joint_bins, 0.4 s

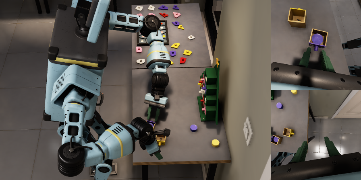R joints 65 96 -61 134 77 -63 28, 350 -398 204, 34 8 -94, 25 -97 0, 50. L joints 88 15 -111 95 94 -37 -39, 341 -76 32, -20 -53 -82, -94 35 0, 30. Torso joints 491. Base. Camera 283 -1342 1639, -1 67 -74, 100 -1 -3

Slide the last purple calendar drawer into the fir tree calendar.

128 128 128 128 128 128 128 117 123 123 127 122 125 130 128 69 128 128 128 128
